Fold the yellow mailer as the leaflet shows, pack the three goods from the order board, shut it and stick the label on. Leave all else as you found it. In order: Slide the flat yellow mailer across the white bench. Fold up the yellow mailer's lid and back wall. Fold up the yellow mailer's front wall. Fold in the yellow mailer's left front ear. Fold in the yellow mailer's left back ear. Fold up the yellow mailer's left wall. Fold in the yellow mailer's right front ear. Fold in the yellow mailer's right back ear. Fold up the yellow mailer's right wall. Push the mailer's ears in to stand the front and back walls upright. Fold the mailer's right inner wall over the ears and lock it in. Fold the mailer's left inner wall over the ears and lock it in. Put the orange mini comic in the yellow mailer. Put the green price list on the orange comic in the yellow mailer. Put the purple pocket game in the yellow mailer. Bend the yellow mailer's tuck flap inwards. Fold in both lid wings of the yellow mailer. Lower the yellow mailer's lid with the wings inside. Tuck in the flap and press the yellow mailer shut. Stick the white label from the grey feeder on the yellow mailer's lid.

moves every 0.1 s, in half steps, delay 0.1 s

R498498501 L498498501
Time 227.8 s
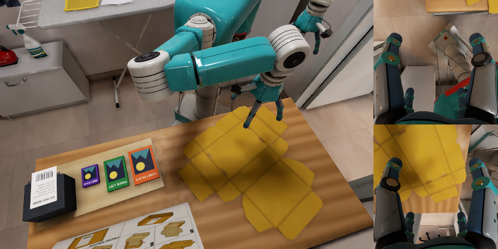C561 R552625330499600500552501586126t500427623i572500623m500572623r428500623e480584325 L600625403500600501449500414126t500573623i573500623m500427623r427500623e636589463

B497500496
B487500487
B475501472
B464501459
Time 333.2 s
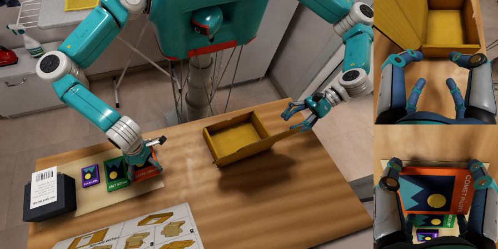C561 R461666302501600500463500407126t500428623i569500623m500569623r434500623e406607350 L591652334429565472431446549059t500536623i536500623m500464623r464500623e651612418

R573442524498448494500i473502504m499473504r525502503
R585454528498446494500i473502504m499472504r525502503
R590464529496448493500i473502504m499472504r525502503
R592472530496448493500i473502504m499472504r525502503
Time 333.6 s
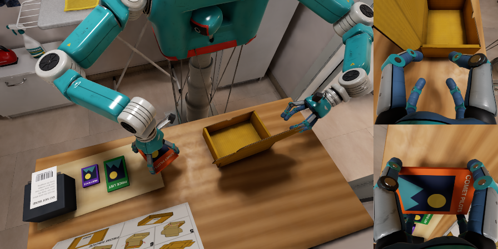C561 R476653306506600499500499400126t500427623i569500623m500569623r434500623e411604346 L591652334429565472431446549059t500536623i536500623m500464623r464500623e651612418

R594478530497448492500i473502504m499472504r525502503
R596482527497448492500i473502504m498472504r525502503e567516473
R594486528497450492500i473502504m498472504r524502503e568512475
R592492528496452493500i473502504m498472504r524502503e571510478
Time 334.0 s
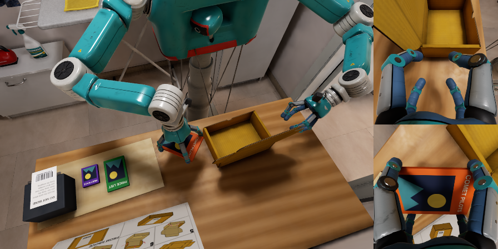C561 R496649312512599500538495408126t500427623i569500623m500569623r434500623e423606340 L591652334429565472431446549059t500536623i536500623m500464623r464500623e651612418

R590494529496452493500i473503504m498472504r525502503
R587498528497452492500i473503504m498472504r525503503
R586502524497454492500i473503504m498472504r524503503
R582506523496456495500t499513504i473503504m498472504r524503503
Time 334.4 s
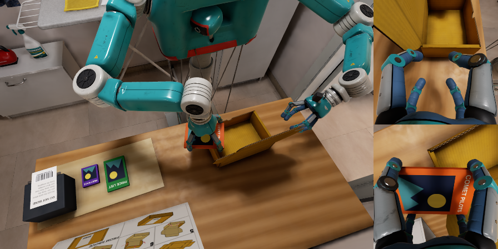C561 R516648318516599503568491428126t500427623i569500623m500569623r434500623e438607335 L591652334429565472431446549059t500536623i536500623m500464623r464500623e651612418

R575510523496458495500t499513504i473503504m498472504r524503503
R566520520498460494500t499513504i473503504m498472504r525503503
R554528516498466494500t499513504i472503504m498472504r525503503
R530518509499480496500t499513504i472503504m498472504r525503503
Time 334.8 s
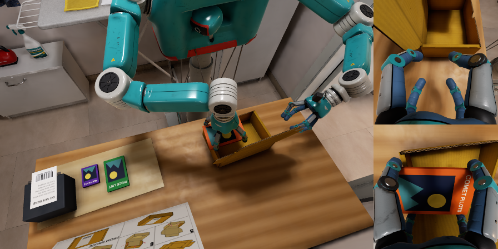C561 R533651323518598507587487453126t500427623i569500623m500569623r434500623e453608334 L591652334429564472431446549059t500536623i536500623m500464623r464500623e651612418

R510504505t499512504i472503504m498472504r524503503
Rt499512504i472503504m498472504r524503503
Rt499512504i472503505m498471504r525503503
R501500502t499512503i472503504m498471503r525503502
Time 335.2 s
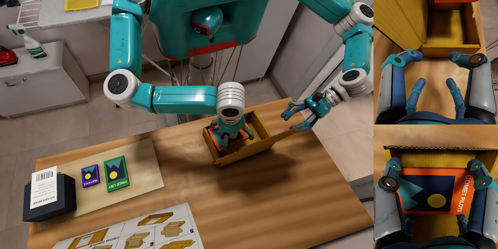C561 R537654324519598508591485461126t500427623i569500623m500569623r434500623e456610335 L591652334429564472431446549059t500536623i536500623m500464623r464500623e651612418

R520518502t499512503i472503504m498471503r525503502
R539538504500502500500t499512503i472503504m498471503r525503502
R533552504t499512504i472503504m498472504r523503503
R511560503497502499500t499512504i472503504m498472504r523503503
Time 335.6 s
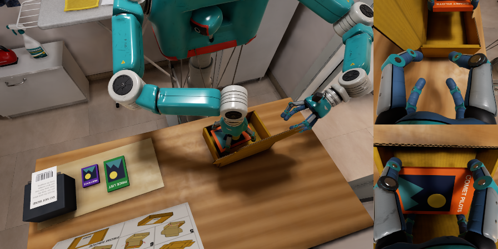C561 R541658324519598508591485461126t500427623i570500623m500568623r434500623e460611336 L591652334429565472431446549059t500536623i536500623m500464623r464500623e651612418

R498562501t499512504i472503504m498471504r524503503
R499558503500500500500t499512504i472503504m498471504r525503503
R501542502t499512503i471503504m498471503r524503502
R500524500t499512503i471504504m498471503r524503502
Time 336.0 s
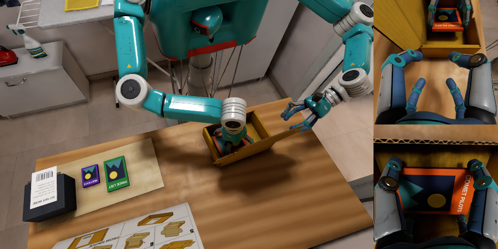C561 R543672324519598507591485460126t500427623i570500623m500568623r434500623e462617338 L591652334429565472431446549059t500536623i536500623m500464623r464500623e651612418

R498512501t499512504i472504504m498471504r524503503
R498512501t499509503i479503504m498478504r518503503
Rt500503501i493501502m499493502r506501502
Rt500499500i501500500m500501500r499500500
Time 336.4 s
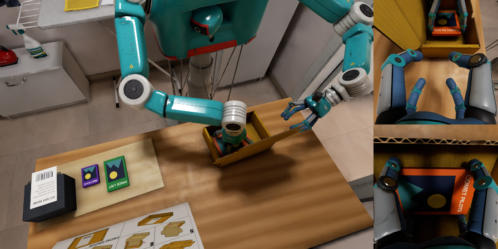C561 R543674324518598507591486460126t500426622i570500623m500568623r434500623e463618338 L591652334429564471431446549059t500536623i536500623m500464623r464500623e651612418

Rt500498500i502500500m500502500r498500500
Rt500497499i503500500m500503500r497500500
Rt500496498i503500499m500503499r496500500
Rt500495496i506500497m500507497r487500497
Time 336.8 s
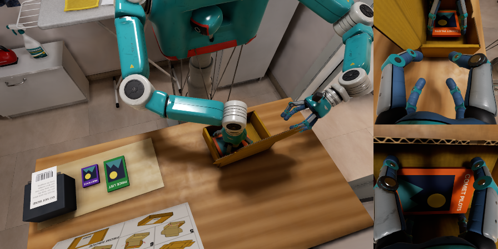C561 R543674324518598506591486461126t500423621i574500622m500572623r432500622e463618338 L591652334429564471431446549059t500536623i536500623m500464623r464500623e651612418

Ri504500497r486500496
Ri503500498m500504498r486500495
Rr491500496
R496504501
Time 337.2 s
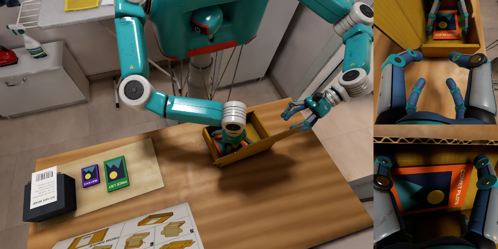C561 R543675324518598507591486460126t500418617i578500620m500578620r419500619e463618338 L591652334429564472431446549059t500536623i536500623m500464623r464500623e651612418

Rt500501500r497500498
R496502499t500501501
R496490499t500504502r500500499e494506502
R496472501t500505503i495500502m500494502r509500504
R499444503t500509504i487500505m500486505r518500507
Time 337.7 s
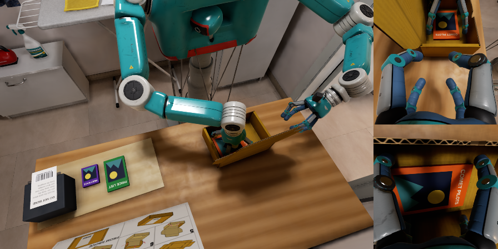C561 R543674324519598507591486460126t500420618i578500620m500578620r419500619e462619339 L591652334429564472431446549059t500536623i536500623m500464623r464500623e651612418

R497424503t500513505i479500506m500478506r526500508
R482410504t500499500i505500498m500506498r496500498
R466410505500502500500t500497500i504500499m500505499r495500498
R444426496501516502500t500498501r492500498
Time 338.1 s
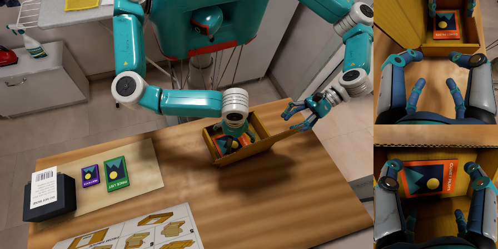C561 R540658324519598507590485460126t500427622i568500624m500568624r433500624e460613336 L591652334429564472431446549059t500536623i536500623m500464623r464500623e651612418

R425446485502532506500t500501501i499500501m500499500r500500501
R412466477504540505500t500504501i500500501m500500501r500500501e426492500
R405480475504542505500m500501500r501500500e422496505
R403490474504542505500m500501500r500500499e417496511
